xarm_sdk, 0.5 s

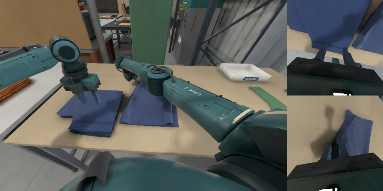R 681 -209 26, 20 -56 -80, -4 -83 56, 24. L 456 79 127, 0 0 -100, -36 -93 0, 49. Base. Head -20 43. Camera 106 -28 431, 69 -25 -68, -34 -94 0
right.set_servo_cartesian([680.8, -209.5, 26.0, 145.0, -10.9, 4.5])
right.set_gripper_position(188)
left.set_servo_cartesian([456.1, 79.0, 127.1, 180.0, 0.2, -21.3])
left.set_gripper_position(375)
base.move(0.0, 0.0, 0.0)
head.move(-20.1, 43.1)

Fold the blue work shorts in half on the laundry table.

right.set_servo_cartesian([680.1, -211.8, 25.7, 155.9, -14.8, 3.9])
right.set_gripper_position(189)
left.set_servo_cartesian([456.5, 78.3, 126.4, 180.0, 0.2, -21.3])
base.move(0.1, 0.0, 0.0)
head.move(-20.0, 43.1)
